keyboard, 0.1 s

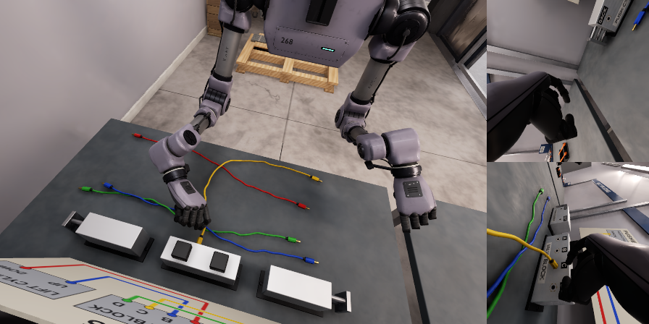R -98 608 218, -12 70 -70, 87 -27 -41, 12, tips 15 28 108, 23 66 109, 5 44 74, -11 40 65, -27 38 59. L 506 536 230, 53 79 -30, 32 14 94, 11, tips 16 -28 109, 23 -65 109, 5 -43 74, -11 -40 66, -27 -38 60. Base. Camera 700, 7 79 60, 100 -9 0

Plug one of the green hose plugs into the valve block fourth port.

R> a20 r5 w10 e4
